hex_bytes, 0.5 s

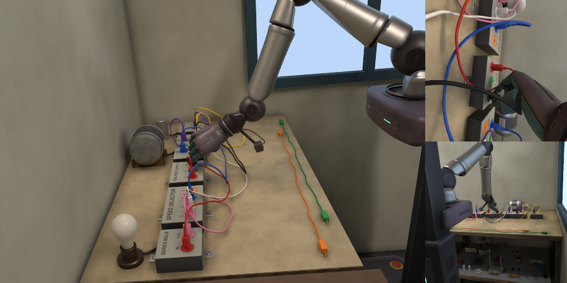R -92 519 1067, -52 70 48, -70 -2 -72, 0, tips 11 40 123, 15 62 126, 7 45 63, -10 43 56, -22 42 51. Base. Camera 580, -3 40 92, 100 8 0

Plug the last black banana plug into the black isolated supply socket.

7898597BE7F98087FFFFF800800800800800800800800800800800800800800800800800800
